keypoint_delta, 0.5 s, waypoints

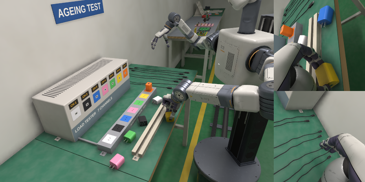R 154 397 1381, 0 100 0, -99 0 -16, 96, tips 15 -12 123, 21 106 124, 4 106 125, -13 107 122, -28 104 102. L 132 571 769, -26 97 -1, 2 0 -100, 41, tips 15 -19 125, 23 -74 125, 7 -75 125, -9 -40 61, -21 -40 55. Base. Camera 608, -3 49 87, 100 7 0

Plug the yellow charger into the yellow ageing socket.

L496467507500500515500499485t502482497i499509499m499508497r500500496l500500498 B500500500
